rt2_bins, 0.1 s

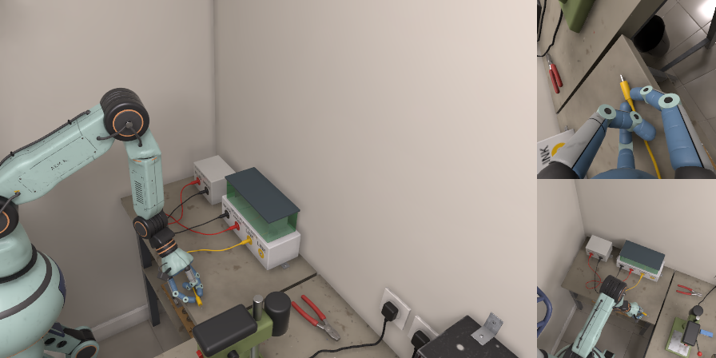R 386 -212 16, 23 -64 -73, -25 69 -68, 23, tips 0 29 102, 14 6 146, -13 6 146. Camera 50 -990 1047, 48 66 -58, 83 -55 6

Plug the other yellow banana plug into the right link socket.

0 128 128 128 128 128 128 180 128 128 128 129 130 129 127 130 128
